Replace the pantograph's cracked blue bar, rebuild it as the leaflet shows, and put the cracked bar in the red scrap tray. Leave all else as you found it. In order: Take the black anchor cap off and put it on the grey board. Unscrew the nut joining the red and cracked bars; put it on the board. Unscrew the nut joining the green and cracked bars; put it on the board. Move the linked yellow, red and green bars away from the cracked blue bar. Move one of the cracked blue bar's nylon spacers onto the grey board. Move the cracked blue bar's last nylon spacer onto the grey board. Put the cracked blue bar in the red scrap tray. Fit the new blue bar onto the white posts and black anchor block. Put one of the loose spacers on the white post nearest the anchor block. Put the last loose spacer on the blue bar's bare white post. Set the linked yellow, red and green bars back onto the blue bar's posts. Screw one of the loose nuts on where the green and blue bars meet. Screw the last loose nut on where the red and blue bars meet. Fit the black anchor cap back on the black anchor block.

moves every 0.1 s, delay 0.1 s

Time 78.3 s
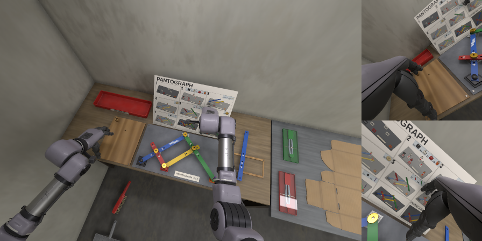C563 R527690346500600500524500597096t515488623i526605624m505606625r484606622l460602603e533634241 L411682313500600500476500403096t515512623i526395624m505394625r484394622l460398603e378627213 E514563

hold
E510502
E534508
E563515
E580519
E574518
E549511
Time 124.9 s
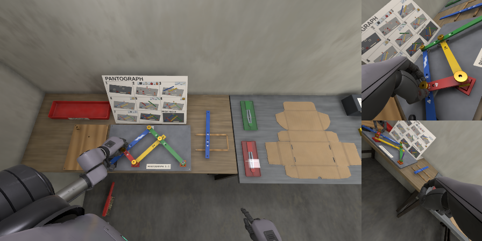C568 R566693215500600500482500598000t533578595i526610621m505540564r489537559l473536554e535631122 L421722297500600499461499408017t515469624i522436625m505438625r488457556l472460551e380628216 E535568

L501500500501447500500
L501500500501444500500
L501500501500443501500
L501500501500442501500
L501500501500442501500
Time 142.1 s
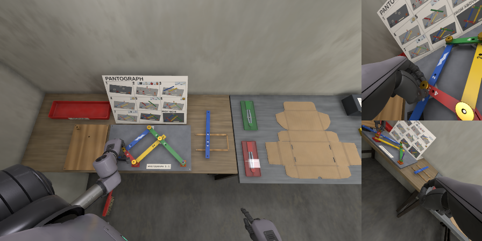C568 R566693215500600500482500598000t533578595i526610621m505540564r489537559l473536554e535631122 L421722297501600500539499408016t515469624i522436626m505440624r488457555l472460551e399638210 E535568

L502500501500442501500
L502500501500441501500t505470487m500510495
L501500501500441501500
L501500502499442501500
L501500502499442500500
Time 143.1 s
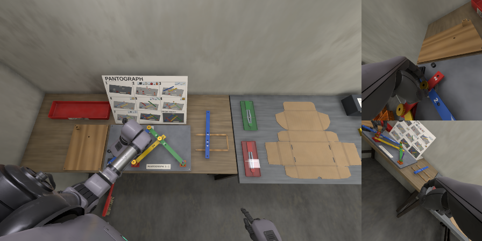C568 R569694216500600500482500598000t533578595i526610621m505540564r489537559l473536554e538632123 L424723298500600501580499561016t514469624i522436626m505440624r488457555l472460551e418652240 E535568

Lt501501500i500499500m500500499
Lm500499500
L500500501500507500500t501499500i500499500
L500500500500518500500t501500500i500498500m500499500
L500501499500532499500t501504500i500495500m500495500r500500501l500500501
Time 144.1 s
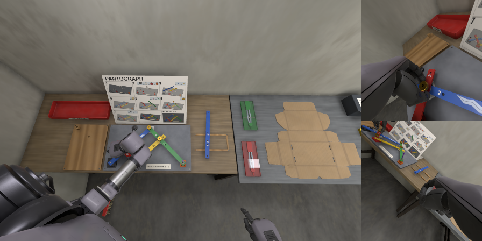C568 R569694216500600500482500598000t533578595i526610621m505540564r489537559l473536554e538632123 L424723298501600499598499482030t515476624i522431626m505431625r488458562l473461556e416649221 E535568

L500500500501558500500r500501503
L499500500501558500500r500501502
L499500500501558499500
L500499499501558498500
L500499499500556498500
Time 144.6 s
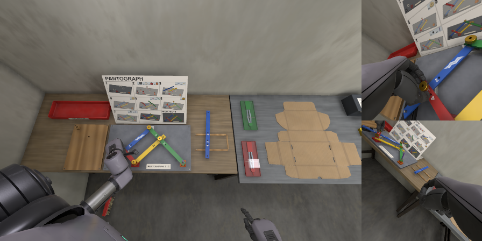C568 R569694216500600500482500598000t533578595i526610621m505540564r489537559l473536554e538632123 L424723298499600499536500407028t515475624i522431626m505432625r489460566l473462559e397637211 E535568

L500500500500552499500
L500500501500548499500
L500499500500542499500
L499499500500537499500
L500500501500535499500
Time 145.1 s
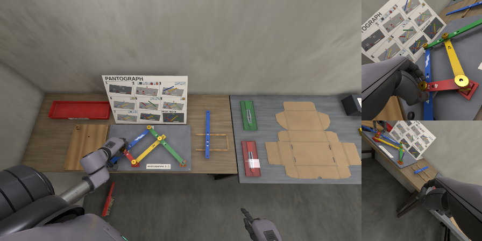C568 R569694216500600500482500598000t533578595i526610621m505540564r489537559l473536554e538632123 L424723298499600500458499409028t515475624i522431626m505432625r489460566l473462559e383629217 E535568

L500500501500536499500
L500499500499537499500
L500499499499539500500
L501499500499541500500
L501499500499545500500
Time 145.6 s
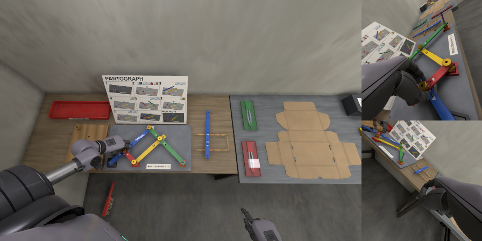C568 R566693215500600500482500598000t533578595i526610621m505540564r489537559l473536554e535631122 L421722297500600500413500451028t515475624i522431626m505432625r489460566l473462559e368621234 E535568

L501499500499550499500
L500499501499554499500
L500499500499558499500
L500499501499558500500
L499500500499557501500
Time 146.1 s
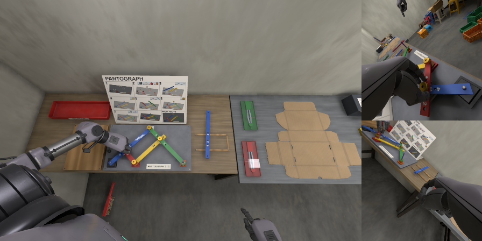C568 R566693215500600500482500598000t533578595i526610621m505540564r489537559l473536554e535631122 L421722297501600501412500547028t515475624i522431626m505432625r489460566l473462559e374627254 E535568

L499500500499558501500
L500500501500558501500
L500500501500558502500
L500500500500553502500
L500500500499541502500
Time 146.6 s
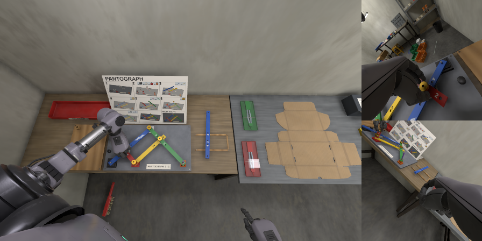C568 R566693215500600500482500598000t533578595i526610621m505540564r489537559l473536554e535631122 L421722298502600501483499599028t515475624i522431626m505432625r489460566l473462559e392640255 E535568

L500499500499527502500t500497500i500505500m500503500
L499499500500513503500t500495500i499506500m500505500
Lt500495500i499507499
L499500500t500501500i500502499m500505500
Lt500500499m500505500
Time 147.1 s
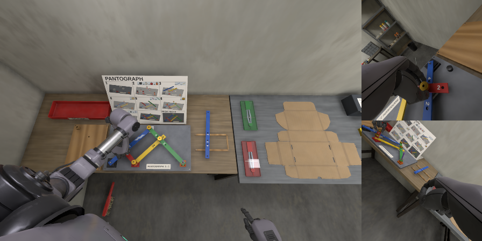C568 R569694216500600500482500598000t533578595i526610621m505540564r489537559l473536554e538632123 L424723298501600500525500597022t515472625i522436626m505436625r489460566l473462559e406648252 E535568

L500500500500500500500m500505500
Lt501493499i500503500m500501499
Lt502481495i499509498m500506497r500499498l500500498
Lt502476492i499512496m500509495r500500497
Lt502478493r500500497l500500497
Li499512496m500510495r500500497
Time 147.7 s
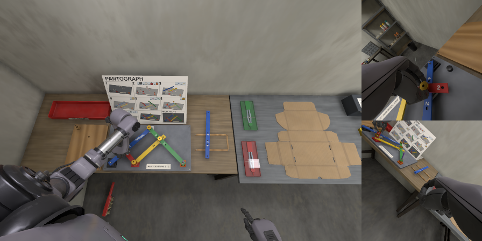C568 R569694216500600500482500598000t533578595i526610621m505540564r489537559l473536554e538632123 L424723298500600500525500597018t515471624i522436626m505439625r489460564l473462558e407648252 E535568

Lt503478493r500500497l500500498
Li499513496r500500497l500500498
hold
Lt503476492m500510496r500499497l500499498
L500500500500495500500t503475491i499514495l500499498
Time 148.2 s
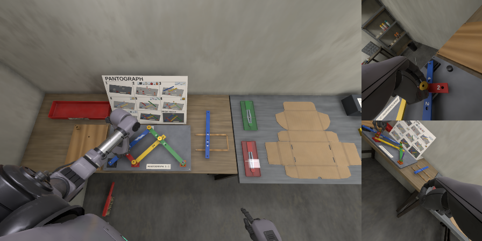C568 R569694216500600500482500598000t533578595i526610621m505540564r489537559l473536554e538632123 L424723298500600500525500597018t514471624i522437625m505439625r489460560l473462554e407648252 E535568

L499500500500485500500m500511495r500499498l500499498
L499500500500471500500t504474491r500499498l500499498
L499500500500457500500t505473490i499515495m500512494
L499500500500447500500t505470488i499516494m500514493r500499499l500499499
L499500499500443499500
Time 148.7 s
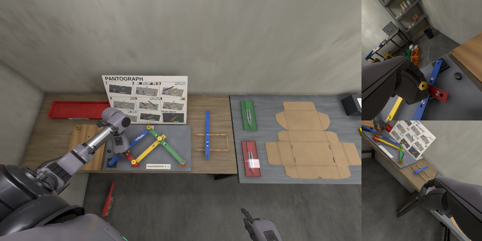C568 R569694216500600500482500598000t533578595i526610621m505540564r489537559l473536554e538632123 L423723298500600500479500598017t514470624i522437625m505439625r488458556l472460551e397643256 E535568

L500500499500442499500
L500500499500442499500t506470488
L500500499500441499500
L500500499500442499500
L500500499500443499500
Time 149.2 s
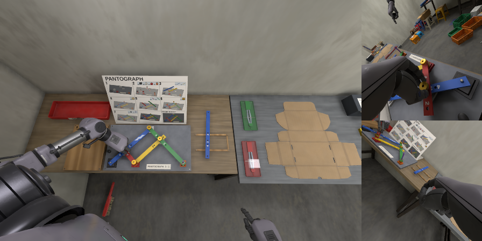C568 R566693215500600500482500598000t533578595i526610621m505540564r489537559l473536554e535631121 L421722298499600500406499534017t514470624i522437625m505439625r488458556l472460551e372625254 E535568

L500501498500445500500
L499501498501449500500
L500501498501454500500
L500501499501459500500
L500501499501461500500
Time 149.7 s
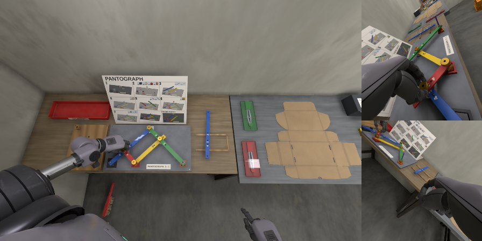C568 R569694216500600500482500598000t533578595i526610621m505540564r489537559l473536554e538632123 L423723298500600499418499442017t514470624i522437625m505439625r488457556l472460551e372623232 E535568

L500501499501462500500
L500501499501463500500
L500500499501463501500
L501500499501461501500
L501501499501456501500
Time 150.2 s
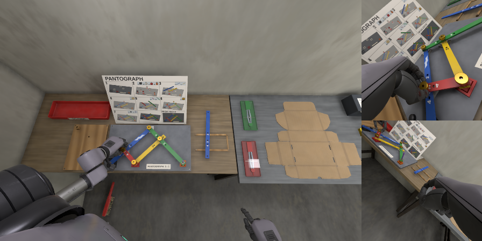C568 R569694216500600500482500598000t533578595i526610621m505540564r489537559l473536554e538632123 L423723298500600499464499407017t514470624i522437625m505439625r488457556l472460551e382629218 E535568

L501501500501452500500
L501500500501447500500
L501500500501444501500
L501500500500442501500
L501500500500442501500
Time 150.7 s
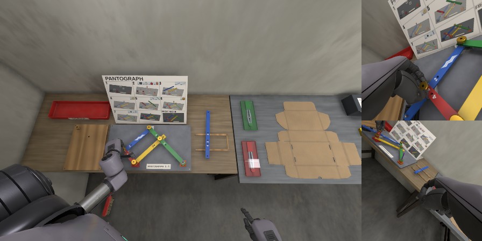C568 R566693215500600500482500598000t533578595i526610621m505540564r489537559l473536554e535631122 L421722297501600500550500414017t514470624i522437625m505439625r488457556l472460551e397637210 E535568

L501500500499442501500
L501500500499442501500
L501500500499441501500
L501500500499442501500
L501500501499443501500
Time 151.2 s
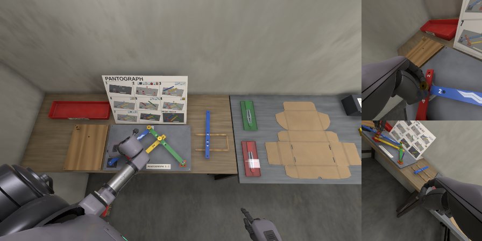C568 R569694216500600500482500598000t533578595i526610621m505540564r489537559l473536554e538632123 L424723298501600501600499499017t515470624i522437625m505440625r488457556l472460551e418650224 E535568

L500499501499449501500
L500499500499458500500
L500499500499472500500
L500498501499486500500
L500497500t505472490i499515495m500512495
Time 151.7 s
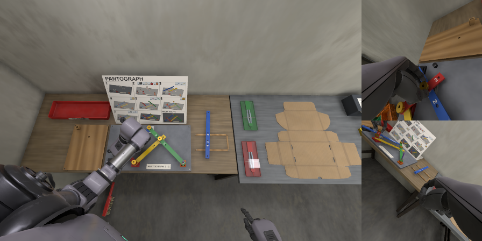C568 R566693215500600500482500598000t533578595i526610621m505540564r489537559l473536554e535631122 L421722298500600501576500565017t515470624i522437625m505440625r488457556l472460551e415651241 E535568

L500496500t504479493i499512496m500509496l500500499
L499496501
L498498504
L497499504
hold
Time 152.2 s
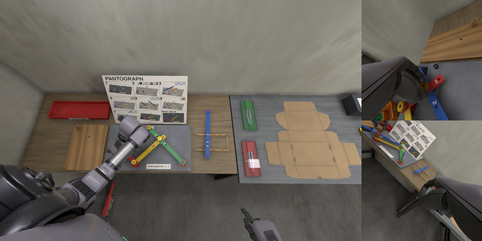C568 R569694216500600500482500598000t533578595i526610621m505540564r489537559l473536554e538632123 L423722299500600500575500566017t516470624i522437625m505440625r488457556l472460550e416651243 E535568

hold
hold
L500496500500509500500
L500492501500519500500
L499490501500526500500
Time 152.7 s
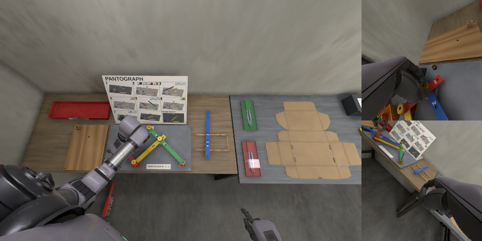C568 R566693215500600500482500598000t533578595i526610621m505540564r489537559l473536554e535631122 L420719299500600500581500559017t516470624i522437625m505440625r488457556l472460550e414650241 E535568

L497489504500527500500t501479493
L489492514500520500500t501477492i499513496
L481496524500511500500t502474491i499515495m500511495
L472499538t502479493i499512496m500509496
L467500545501501500500t503479493
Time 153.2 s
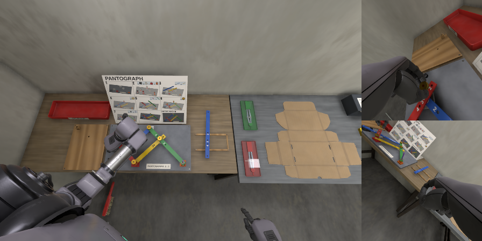C568 R569694216500600500482500598000t533578595i526610621m505540564r489537559l473536554e538632123 L417717307501600500596500529017t514470624i522437625m505439625r488457556l472460550e413650239 E535568

L467502545t503477493i499513496m500510496
L471505540t503474491i499515495m500511495
L480515527t504471489i499516494m500513494
L489524514t504470488i499517494
L496529504
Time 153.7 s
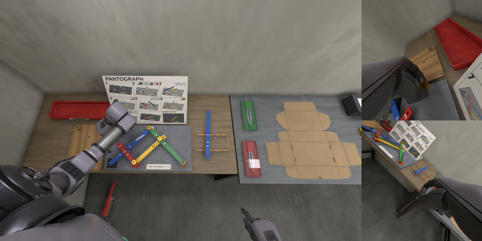C568 R566693215500600500482500598000t533578595i526610621m505540564r489537559l473536554e535631121 L400722325501600500596499529017t514470624i522437625m505439625r488457556l472460550e405646258 E535568

L499527501
L501520500
L501513500t503477492i499513496m500510496
L500506500t501492498i500504499m500504499
Lt500501500i500499500m500499500
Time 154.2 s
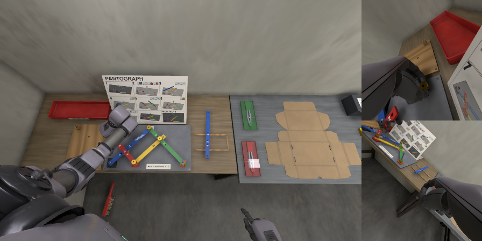C568 R569694216500600500482500598000t533578595i526610621m505540564r489537559l473536554e538632123 L402732326500600500596499529018t514470624i522436626m505439625r488457556l472460550e413649261 E535568

hold
Li500499500
Lt500500499m500499500
Lt500502500i500497500m500497500
Lt500506500i501493500m500492500r500501503l500501503
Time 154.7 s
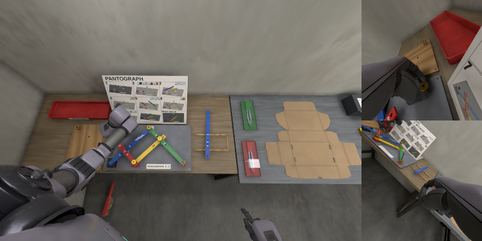C568 R569694216500600500482500598000t533578595i526610621m505540564r489537559l473536554e538632123 L402732326500600500596499529022t514473624i522434626m505437625r488457556l472460550e413649261 E535568

Lt501506500m500492500r500501505l500501504
Lt501504500i500497500r500501505l500501504
Lt501501500m500498500r500501506l500501505
Lr500501505l500501504
Ll500501504
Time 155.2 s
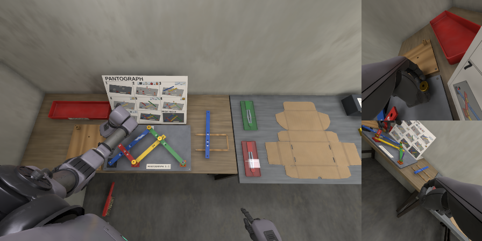C568 R566693215500600500482500598000t533578595i526610621m505540564r489537559l473536554e535631122 L400731325500600500596499529035t515478624i523429626m505429625r489459563l473462556e411648260 E535568

hold
Lr500500501
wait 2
L500490500t500502500i500498500m500498500
L500479500
L500467500500502500500t500501500
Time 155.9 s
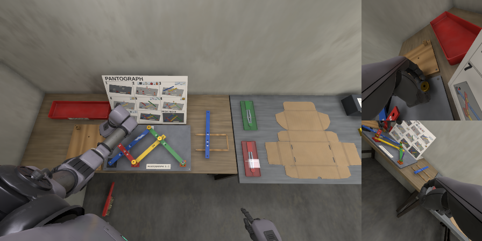C568 R569694216500600500482500598000t533578595i526610621m505540564r489537559l473536554e538632123 L403729326500600500596499529037t515479624i523428626m505428625r489460566l473462559e413649260 E535568

L502461501500504500500
L508467501499512500500
L515480501499521500500
L523493500500533500500
L529499501500541500500
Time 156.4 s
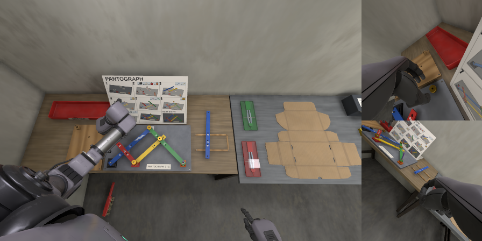C568 R566693215500600500482500598000t533578595i526610621m505540564r489537559l473536554e535631122 L406713326500600500600500500038t515480624i523427626m505427625r489460566l473462559e403646251 E535568

L532501501500546500500
L533501502500548500500
L532502502501548499500
L532502503501547499500
L533501503501548499500
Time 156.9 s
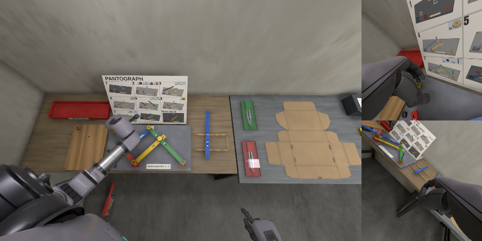C568 R569694216500600500482500598000t533578595i526610621m505540564r489537559l473536554e538632123 L423715328500600499574500432038t515480624i523427626m505427625r489460566l473462559e407649240 E535568

L532501502501548499500
L532501502500548499500
L532502502500548499500
L533501503500547499500
L533501502500549499500
